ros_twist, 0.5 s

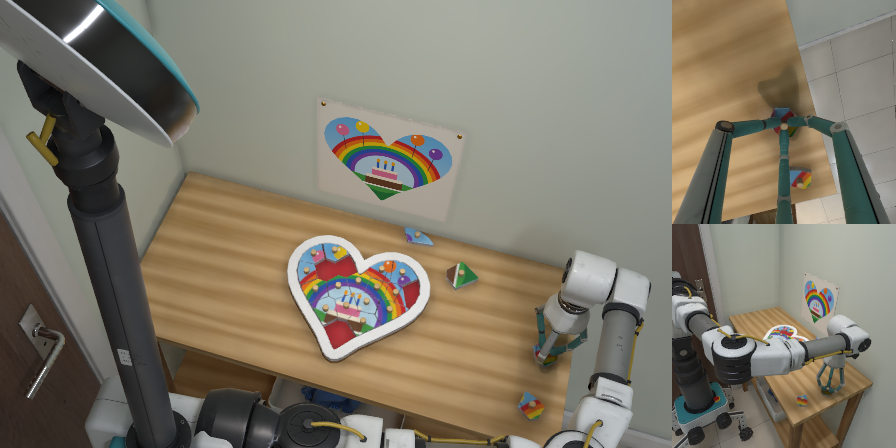R 456 -621 25, 0 0 -100, -82 -57 0, 11, tips 0 -12 199, 10 7 200, -9 6 200. Base. Camera -310 -299 1472, 56 9 -82, 19 -98 2

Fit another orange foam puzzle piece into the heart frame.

twist: {linear: {x: 0.001, y: 0.010, z: 0.052}, angular: {x: 0.00, y: 0.00, z: 0.00}}
gripper: {position: 0.000}
thumb: {thumb_x: 0.000, thumb_y: 0.010, thumb_z: -0.005}
index: {index_x: -0.016, index_y: -0.011, index_z: -0.007}
middle: {middle_x: 0.015, middle_y: -0.009, middle_z: -0.007}
cmd_vel: {linear: {x: 0.000, y: 0.000}, angular: {z: 0.000}}
